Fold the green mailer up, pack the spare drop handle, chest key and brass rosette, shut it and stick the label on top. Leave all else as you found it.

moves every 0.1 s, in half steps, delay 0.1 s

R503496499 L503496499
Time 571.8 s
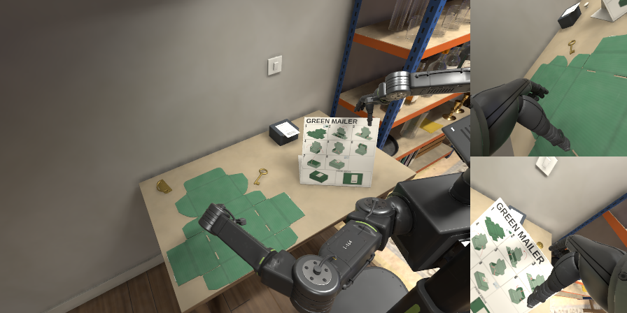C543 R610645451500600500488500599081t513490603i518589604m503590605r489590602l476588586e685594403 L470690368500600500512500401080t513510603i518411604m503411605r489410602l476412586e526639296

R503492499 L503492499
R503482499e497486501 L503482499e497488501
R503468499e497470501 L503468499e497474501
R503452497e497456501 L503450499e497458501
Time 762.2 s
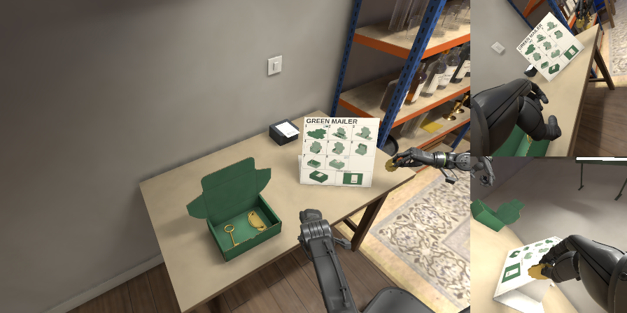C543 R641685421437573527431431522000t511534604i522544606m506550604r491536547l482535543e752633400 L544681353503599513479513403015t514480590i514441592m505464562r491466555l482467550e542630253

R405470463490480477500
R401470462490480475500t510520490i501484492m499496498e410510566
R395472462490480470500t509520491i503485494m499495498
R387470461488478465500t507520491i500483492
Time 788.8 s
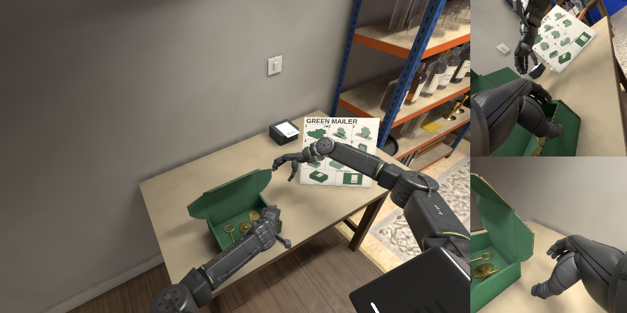C543 R528684417454582466427486566062t513502604i517576605m503577605r489577602l477578591e611645358 L517701373510596528468529410049t512491605i518429606m503429605r490430602l477428592e450656290

hold
R489500496499500502500t500501500i500498500r500497500l500498501 Lm500504502
R480500490497500503500t500507500i500495500m500498500r500495500l500495501
R473502486494500504500t500502500i500497500r500499500l500498501 Lm500504501
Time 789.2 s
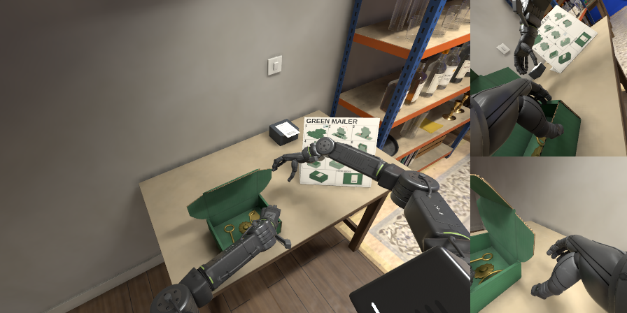C543 R527684416453582466427486567059t513504604i517574605m504576605r490575602l477576591e610645358 L517701373510596528468530410049t512491605i518429606m503429606r490430602l477428592e449656290

R472502485494498504500t500505500i500495500m500495500r500495500l500495500
R472502485494498504500t500504500m500495500
R474502484496498505500i500496500m500495500r500495500l500495500
R485502473t500501500i500499500m500498500r500497500
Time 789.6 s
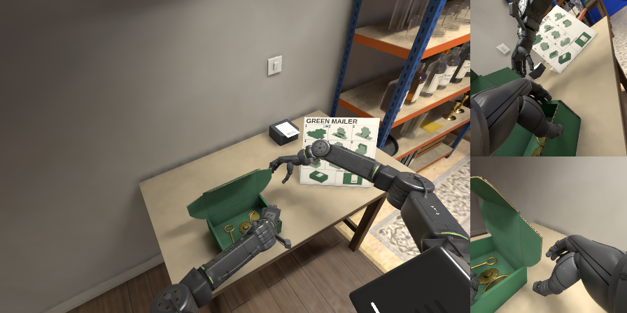C543 R523685414452579463426486566050t513508605i517570605m504572605r490570602l478571592e609646359 L517701374510596528468530410049t512491605i518429606m503429605r490430602l477428592e450656290

R499502463t500508500i500495500m500498500 Lm500505501
R513502454501502498500t500502500i500499500m500498500
R522502448503502497500t500505500i500497500r500496500l499498500e555488485
R520504441503500497500t500498500i501500500m500498500r500499500l499500500
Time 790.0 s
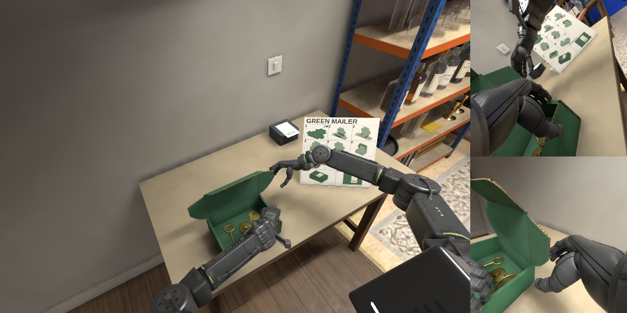C543 R523686408451579463427486567043t513513605i517568605m504569605r490568602l477569592e612647357 L517701374510596528468530410049t512491605i518429606m503430605r490430602l477428592e450656290

R514506437504498495500
R501504436505494493500r500502500
R487498439507488494500l500501500 Lm501505502
R469488452509482493500i500496500
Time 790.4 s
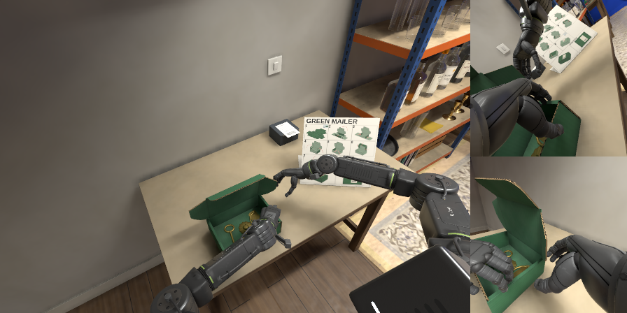C543 R525687398454582465426486566045t513512605i517570605m504568605r490568602l477569592e621644354 L517701374510596528468529410049t512491605i518429606m503430605r490430602l477428592e449656290

R453482465509478493500
R443476482509474493500i501496500
R441474497508472495500
R443476508508468497500
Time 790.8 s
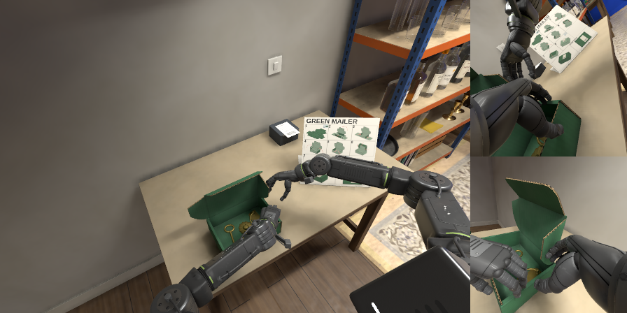C543 R518684392462586464417486554043t513511605i517566605m504568605r490568602l477570592e618644356 L517701374510596528468530410049t512491605i518429606m504430605r490430602l477428592e449656290

R454478513508468495500 Lm500505501
R489482506516486491500i501502501
R523484500523508490500i501503501
R549480517523524490500i500502500m500503500e557464492
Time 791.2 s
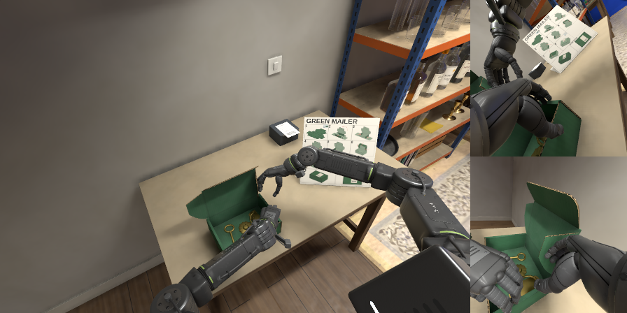C543 R512682394471589466410487542042t513511605i518565606m503566605r490568602l477570592e607643360 L517701374510596528468530410049t512491605i518429606m504430605r490430602l477428592e449656290

R558474544521532491500i500503500m500501500e548464493
R561480575516530491500e530474494
R560492589512524492500e511488498
R543498568508516495500
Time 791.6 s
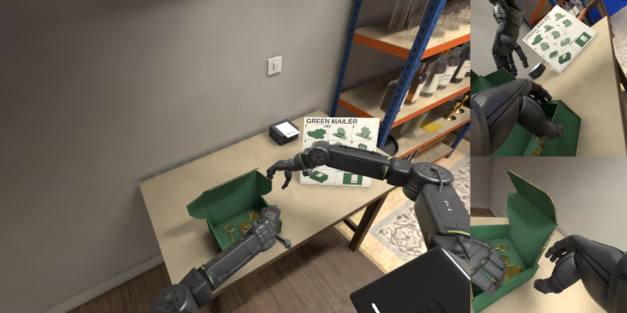C543 R522678403472594482418486555044t513511605i518568606m503568605r490568602l477570592e616637358 L517701373510596528468530410049t512491605i518429606m503429605r490430602l477428592e450656290

R523500535i499500500
hold
Lm500505501
hold
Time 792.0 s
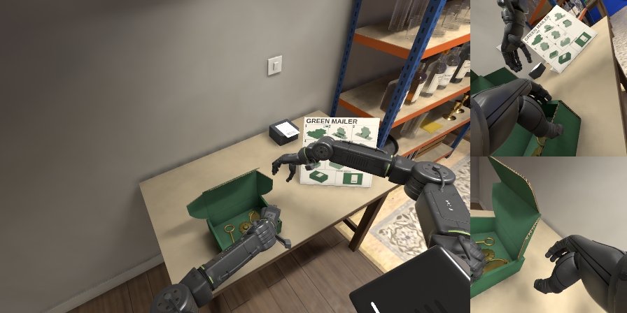C543 R527679410472595486420485559044t513511605i517568606m503568605r490568602l477570592e617637358 L517701374510596528468530410049t512491605i518429606m503430605r490430602l477428592e449656290

R501498496498500499500 L499510497t500503500i500498500m500503501r500497500l500498500
R513506477496506499500 L500498494493492502500m500502501
R527514452494512500500 L503484493490484503500t500503500i500497500m501501501r500497500l500497500
R534516434492520499500 L506470490489476502500t500504500i500496500m500498501r500497500l500497499
R536514422488526498500 L503458486491474501500i500497500m500498500
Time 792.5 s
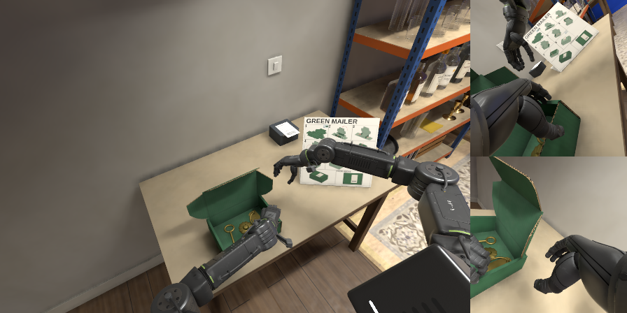C543 R529680407472595485422487561044t513511605i517568606m503568605r490568602l477570592e621636357 L517701373508596526471527408053t512494605i518427606m504429606r490427602l477425592e450656290

R532512418486528497500 L491454479492476499500t500504500i500497499m500494499r500497500l500497499
R526512422485528499500 L468458473493478497500t500501500i500500499m500497499r500499500l500499500
R517508444 L433464463491480495500e455482468
R507504471494510500500 L402472454491480490500t500498500i500502500m500502500r500502500l500502501e434480443
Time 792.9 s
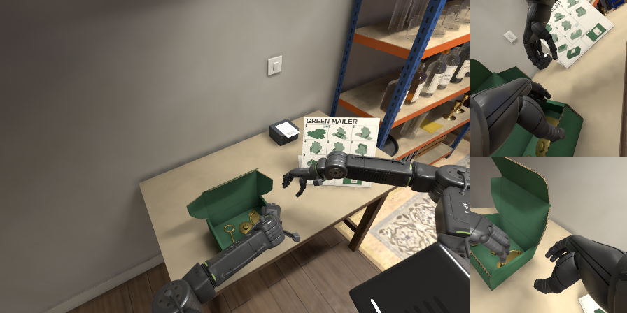C543 R535683393471594483433492574044t513511605i517568606m503568605r490568602l477570592e631635351 L515694370505597522485522404060t512497605i518424605m504425606r489424602l477423591e450654291

R502498490 L383474447490482488500t501496500i500503501e422478423
L377476442490484488500t500498500r500502500l500502501e422476412
L377478442491484486500t500497500i500503500r500502500e427474406
R494498493503498499500t500499500i500501500m500501500r500501500l500501500 L376480444491482486500t500491500i500506500m500503500l500501500
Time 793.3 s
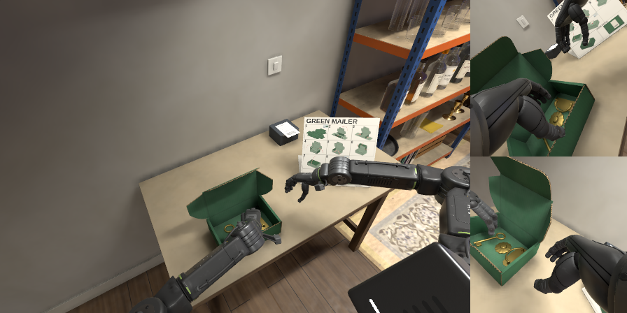C543 R535684390470594482437495577044t513511605i517568606m503568605r490568602l477570592e633635350 L495689361510598517498517401055t513495605i518427606m504427606r490426602l477425592e434649275

R466502472510488495500 L373484445492482482500t500499500i500499500m500501500
R433506446520480493500t500498500i500502500m500502500r500502500l500502500e456512526 L371488446493480480500i500499500
R408510428527472491500t500498500e436522533 L368492447493480478500
R397510422530470490500t500497500i500502500m500502500r500502500l500502500e424528535 L367492449493478478500
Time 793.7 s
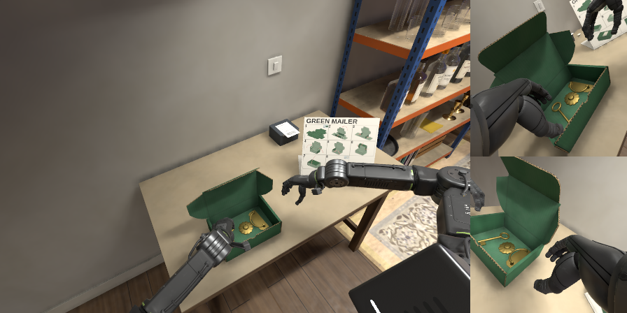C543 R531685386473595485432492573046t513510605i517569606m503569605r490569602l477571592e630636352 L476687353518597514509512401050t512491605i518429606m504428606r490427602l477426592e426646261

R398510420530470490500e414534533 L369492450496478477500
R399510418530470490500t500497500i500502500m500502500r500503500l500502500e407534531 L376490455497480480500t500503500i500497500m500497500r500498500l500498500
R400510421529472492500m500502500r500502500e402532527 L397482478506492490500
R400512421526474493500t500497500i500503500m500503500r500503500l500502500 L421470506515504499500t500503500i500497500r500498500l500498499
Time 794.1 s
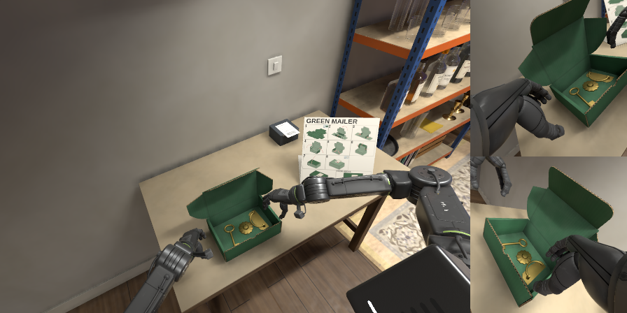C543 R513687373481598498420485558051t513508605i517571606m503571605r489571602l477574592e616640358 L453686344529595514523507403053t512493605i518428605m504428606r490427602l477425592e421640244

R399516427519480496500 L438468532522514504500t500503500i500497500m500498500r500497500l500498499
R398518431510488502500t500497500i500503500m500503500r500503500l500502499 L445472548521516502500
R397520435504492506500 L453490566513514488500l501500500
R400522438503494508500t500499500e397540488 L459504579506512474500
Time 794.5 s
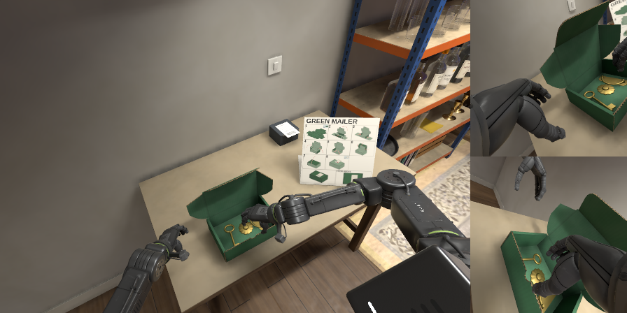C543 R495690361484598508412482545056t513505605i517574606m503574605r489574602l477576591e597646361 L440681348531593522518517403060t512497605i518424606m504424606r489424602l477423591e421638242

R415524448503492508500 L464516589498510465500l500501501
R435528462503490508500t500502500i500499500m500498500r500498500l499500500 L468518588497510463500
R462532481502486507500t500503500i500500499m500499500r500497500 L483512562499508474500l499499500
R482532495502482507500t500511500i500496500m500497500r500496500l500499500 L497504531
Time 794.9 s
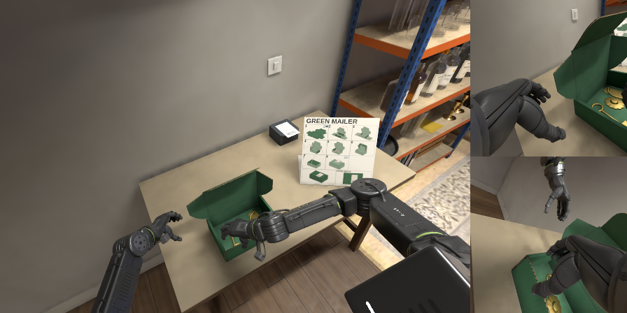C543 R478695352480597509411478540058t513504605i517575606m503575605r489575602l477574592e581652359 L433683363549585519514514402061t512498605i518424606m504424606r489423602l477423591e425644258

R497528503502482505500t500502500i500497500 L506500507501500496500
R501522503502484505500t500505500i500496500m500497500r500498500l500500499 Ll500499500
R502520505500486504500t501512499i500492500m500494500l499501499
R502516507500488504500t500501500i501500500m500499500r500499500l499502499
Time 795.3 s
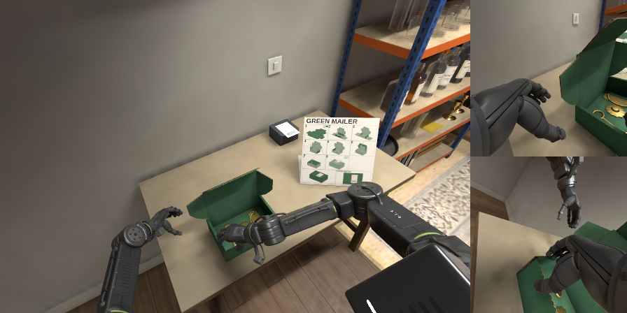C543 R476701351475597508408474529048t513510605i517571605m503571605r489571602l478570593e581655358 L433684367554582519513514402061t512498605i518424606m504424606r489423602l476422591e427646263

R502512505t500496500i501500500m500499500l499503499
R503512503500496500500i500501500m500501500
Ri499498500
Rm500501500 L500496500
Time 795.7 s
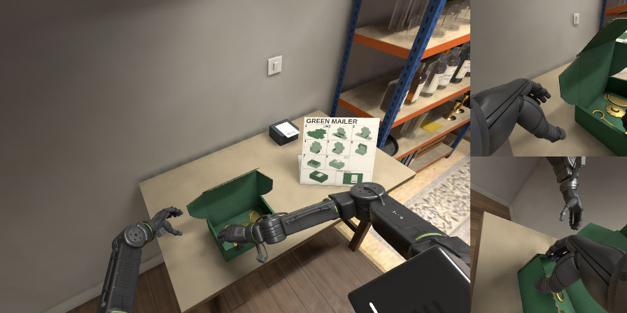C543 R476702352472596507407471524048t513510605i518572605m503569605r490571602l478569593e582655358 L433684367554582519513514402061t512498605i518424606m504424606r489423602l477423591e427647263

Ri499497500
L502496501t500498500i500502500m500502500r500503500l500501501
Ri499496501m501502501 L511498504501500498500t500497500i500501500m500501500
L520500510500500496500t501489500i500505500m500503499r500505500l500504501
Ri499495501 L525502514500502494500t500497500i500503500m500504500
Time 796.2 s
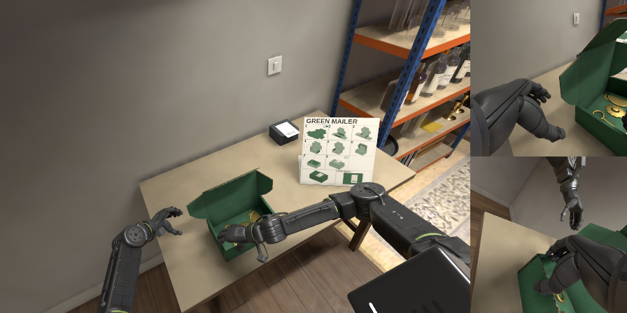C543 R475702352472596507407471524049t513509605i518572605m503569605r490571602l478569593e583655358 L433684367554582519513514402059t512496605i518425606m504425606r490425602l477424591e427647263

L527502514500502494500t500495500i500503500m500503500r500505500l500505500
L527502514502500494500t501485498i500509499m500506499
Ri498494500m500503500 L526502510502500494500t500498500i500504500m500504500r500503500l500503500
L529500498t500499500i500501500m500502500e499502497
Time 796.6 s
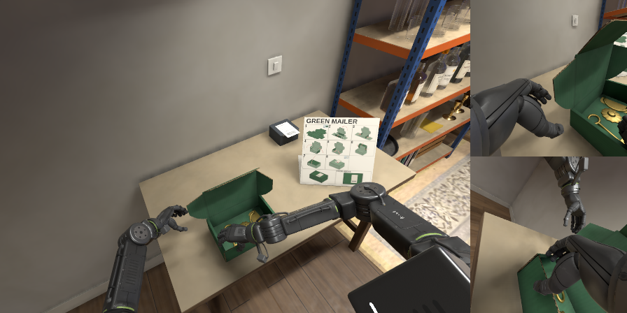C543 R476702352472596507407471524049t513509605i518572606m503569605r490571602l478570593e583655358 L437685369557580519513514402046t513488605i518430605m504429605r490430602l477429592e429648265

L531500482t499506500i500499500m500501500r500501500
Ri499493500 L531500463499500502500
Rm501504501 L533500453499500504500t500502500
L538502450498500506500i500502500
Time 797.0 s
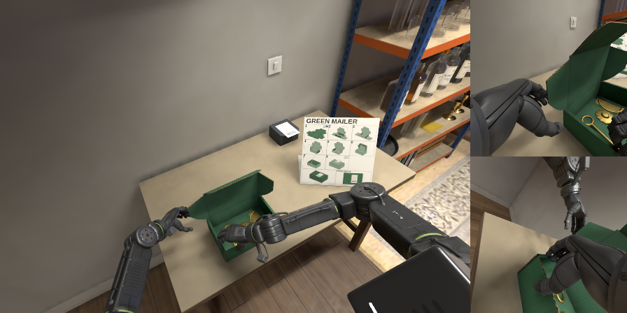C543 R475702352472596507407471524049t513509605i518571606m503569605r490571602l478570593e583655358 L442685367558579520514514402044t513488604i518431605m504432605r490432602l477430592e427648262

R502506501 L544506453498500506500
Rm501505501 L553502463499506508500
Ri498492499 L558498477498512510500i500504500
L558490499498518510500i501505500
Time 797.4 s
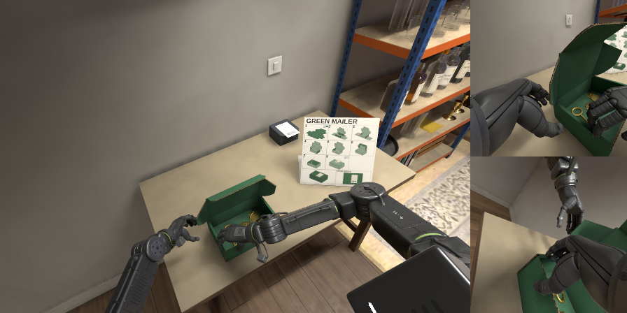C543 R475702352472596507407471524049t513509605i518571606m503569605r490571602l478570593e583655358 L449686359555581519513514402045t513489604i517429605m504432605r490432602l477430592e424646254

Rm501506501 L556482517498522510500i501506500
L547476535500524511500e515494557
L536474546500528511500
Ri498491500 L526476551500532511500i501501500
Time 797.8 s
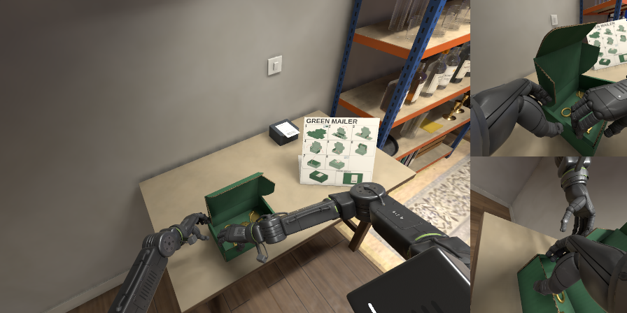C543 R475702352472596507407471524048t513509605i518571605m503568605r490571602l477570593e582655358 L458685361551585512501514401043t513489604i517435605m504432605r490432602l477430592e425645259

Rm502507501 L515478544500534511500i501499500
L501482513502516518500i501497500
Rm502508501 L488484480503494525500i501497500m500498501
Ri498490499 L461480468505476526500i500497500
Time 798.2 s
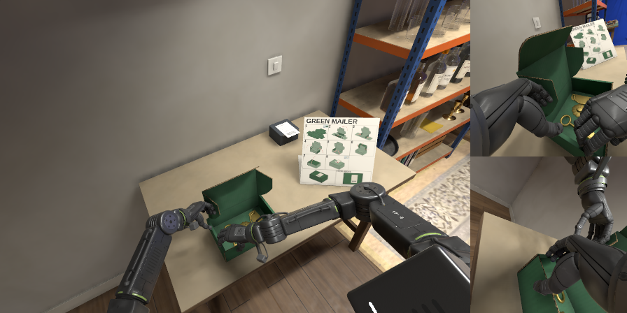C543 R475702352472596507407471524049t513509605i518571605m503569605r490571602l477570593e582655358 L461681367547588504483513402041t513489604i518435605m503434604r490432602l477430592e429644269

L430474475504468523500
Ri498489499 L403480491502470518500i499497500
Rm502508501 L393492500501474515500e490480481
Ri498488499 L420498501e495490490
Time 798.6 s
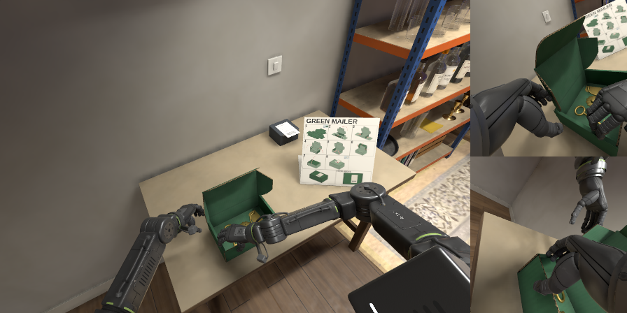C543 R475702352472596507407471524049t513509605i518572605m503569605r490571602l477571593e583655358 L450679364532594512497514401044t513489604i518433605m503432605r490432602l477430592e424638262

hold
Rl499502499
Ri498487499m502509501 L500496500
hold
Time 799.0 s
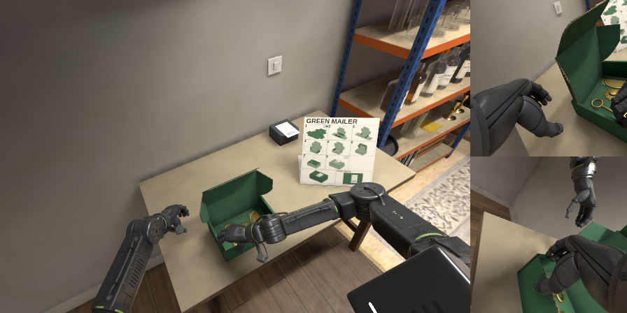C543 R475702352472596507407471524049t513509605i518572605m503569605r490571602l477570593e583655358 L440679364528595514503514401044t513489604i517432605m503432605r490432602l477430592e424636260

R502504501499502497500t500497500i498490500m502512501r500502500l500503499
R501490496498510495500m502513501l500505499
R503476493497518492500i497490500m502514501r500503500l500504499
R502462490497524492500t500496500i497493500m502517500r500504500l499506498
R505454491497524492500t500498500i499502500m500504499r500502500
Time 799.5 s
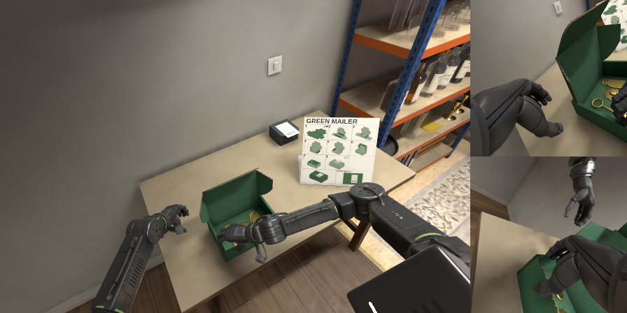C543 R476701352474596508408473529053t513506605i516566605m504577606r489573602l478573592e582655358 L439679364528595514503514401044t513489604i517432605m503432605r490432602l477430592e424636260

R522452500496524494500t500496500i502511500m499496499r500503500l499505498e495482507
R542456514494524493500t500499500m498491500r500501500l499503499
R572464536491522496500i502507500
R596470556485518499500t500502500i501501500m499498500r500498500l500501500
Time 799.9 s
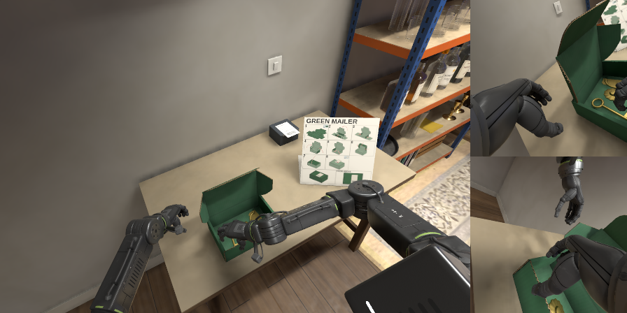C543 R478693351479597509412478543060t512503605i517572605m504579605r489576602l477575592e581652359 L439679364528595514503514401044t513489604i517432605m503432605r490432602l477430592e424636260

R615474570485516501500t501500500
R620476572483516500500t500506500i500496500m500499500r500497500l500499500e620466499
R621478575483518500500t500501500i500498500m500498500e619460492
R619480574482518502500t500505500i500498500 L503496499t500503500i500498500m500498500r500498500l500497500
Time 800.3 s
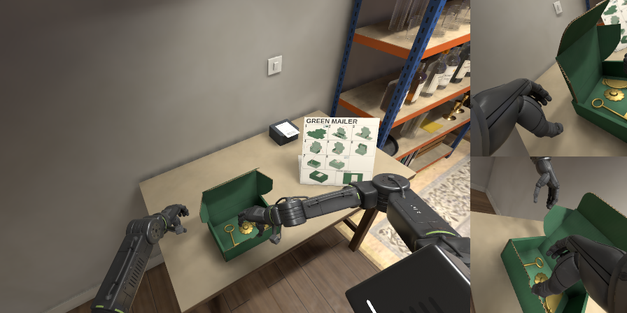C543 R496689362480598502418482554058t513504605i518573605m503577605r489574602l477575592e600648360 L439679364528595514503514401044t513489604i517432605m503432605r490432602l477430592e424636260

R619486576480520503500t501515499i500492500m500495500 L501492503500504504500
R619490580478520507500t500501500i500499500m500499500 L502488507500510504500m500498500r500498500
R618492582477522508500t500497500i500502500m500498500 L501486509502514507500t500503500i500497500m500496500r500496500l500497500
R615492581477522508500t499493500i500504500m500499500r500499500l500499500 L501486509502516507500m500497500r500497500l500498500
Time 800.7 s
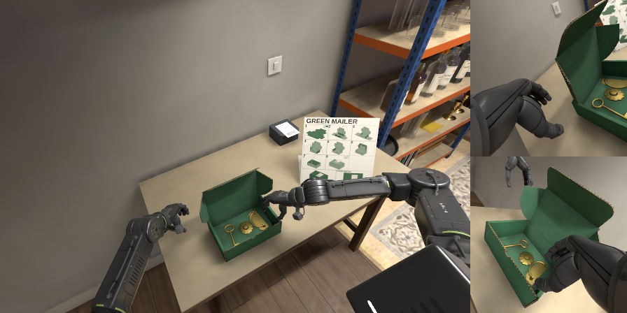C543 R517687375478597493425488565042t513515605i518567606m503573605r489573602l477574592e620641356 L439678365527595514500514401048t512491604i517430605m503430605r490430602l477428592e424636261

R602488576480518507500t500495500i500504500m501500500r500501500l500501500 L499486508502516507500t500505500i500495500m500495500r500495500l501498500
R582484570485510505500t500496500i500503500m500502500r500502500l500500501 L498484510502516507500t500502500i500498500m500498500r500498500l501499500
R549478555497494503500t500495500i500504500m500504500r500504500l500502500 L498484510502516507500t500506500i500495500m500495500r500495500l500495498
R518474537508480501500t500497500m500502500r500502500l500502499 L498486510502516507500t500502500i500498500m500498500r500498500l500497499
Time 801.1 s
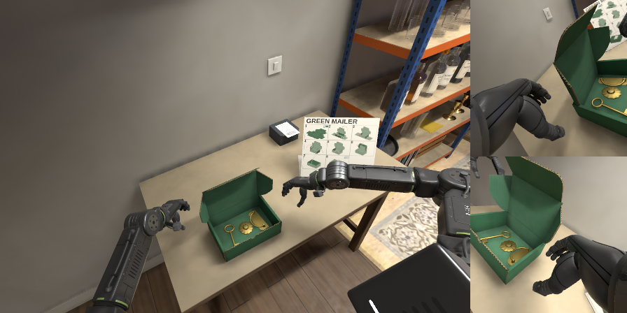C543 R535685388472595484433493574053t513507605i518572606m504573605r489573602l477575592e632636350 L439676367524596512490515402056t512495605i517426605m503426605r489425602l477425592e425636264

R494472526516470498500t500495500i500505500m500504500r500504500l500506498 L498486510502516507500t500506500i500494500m500494500r500494500l500494498
R482470523519466496500i500503500e473494520 L499486508502514507500t500502500i500498500m500498500r500498500l500498499
R477468527517464496500t500494500i500505500m500506500r500506500l499506498 L499486508502514507500t500506500i500494500m500494500r500494500l500496498
R471466536516464498500t500497500m500504500r500503500 L503488510501516509500t500503500i500498500m500498500r500498500l500498499
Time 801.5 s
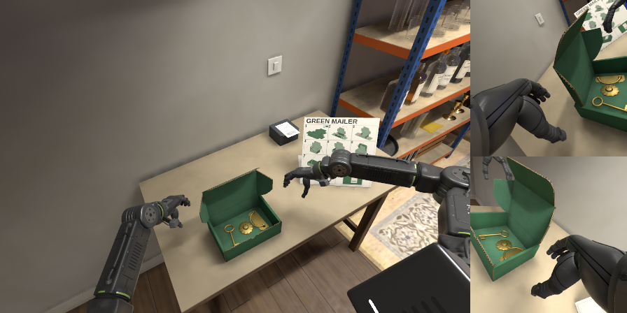C543 R536681395475596486422489562063t513501605i518577606m504577605r489578603l477578591e631635351 L439674369521597511480515403066t512500605i517421605m503421606r489421602l477420590e426636268

R454462559514464497500t500495500i500505500m500505500r500505500l499504498 L512486518501520509500t500505500i500495500m500495500r500495500l499494497
R436462578514462497500 L529484526502524511500
R420464579515460495500t500497500i500503500m500503500r500504500l500503498 L551486535503530514500i500497500
R412468561515460495500t500498500i500502500m500502500 L570490542504536517500t500501500m500498500r500498500
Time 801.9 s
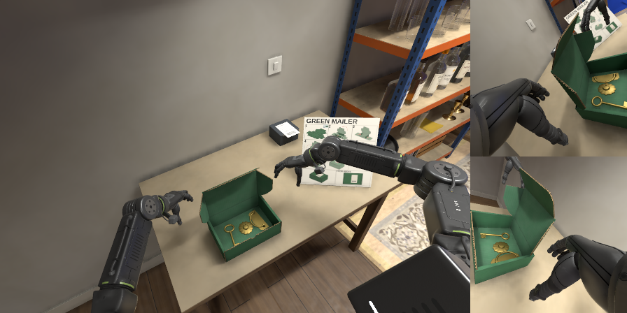C543 R529675405480597489410486542074t512496605i518583606m503583605r489583603l477581589e620635357 L441672372517598509468514406076t512505605i517416605m503417606r489416602l477419589e429635273

R409476519517458494500 L583492545504540517500r500499500e543490566
R407482481519458495500i500501500m500501500l499504498 L585490541504538517500e546490569
R406488455522458493500m500501500 L560492527504526512500
R412490451519460495500 L532494510
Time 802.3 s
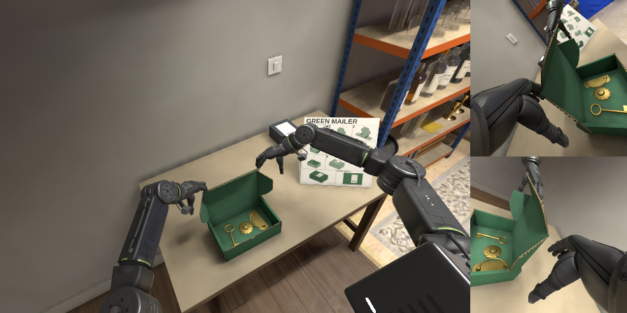C543 R514671411485599493402487517078t512494605i518585606m503584605r489585603l477582589e599635363 L453671380509599508447512416079t512506604i517415605m503415606r489415602l477418589e435633283

R437494463514472497500 L508496501
R467494481507486498500
hold
hold
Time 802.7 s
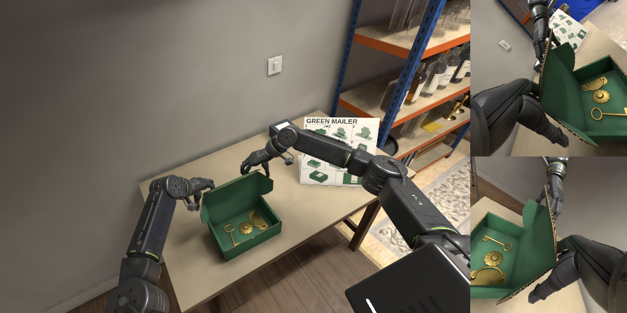C543 R502671405489599500401489497079t512494605i518585606m503585605r489585603l477584588e589634364 L457671381507599509442511420079t512506605i517415605m503415606r489415602l477418589e437633286

hold
hold
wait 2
L500496496
hold
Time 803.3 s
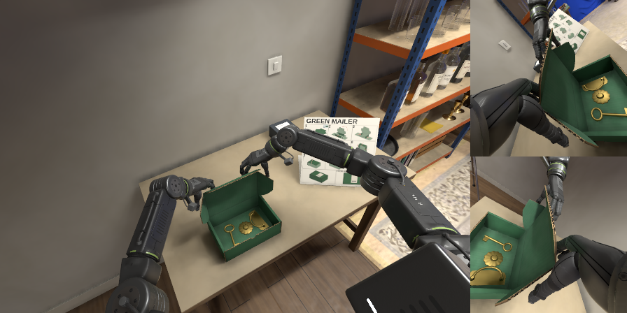C543 R502671405489599500401489497079t512494605i518585606m503585605r489585603l477584588e589634364 L457671381507599509442511419079t512506605i517415605m503415606r489415602l477418589e437633286

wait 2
R502498490501508503500t500502500i500497500m500498500r500498500l500499501e510498502 L507498494502492501500t500498500i500501500r500503500l500499500
R503498482501518503500t500506501i500499500r500496500l500498501 L514498491503484499500t501493502i500504501m500501500r500505500l500502501
R503498475500526504500t500501500i500501500r500499500l500498501 L518498486505476498500t501482503i500510502m500504500
R504498474500528506500t500503500i500497500m500495500r500496500l500497501 L521498484506474496500t501480502i500511502m500506500r500504500
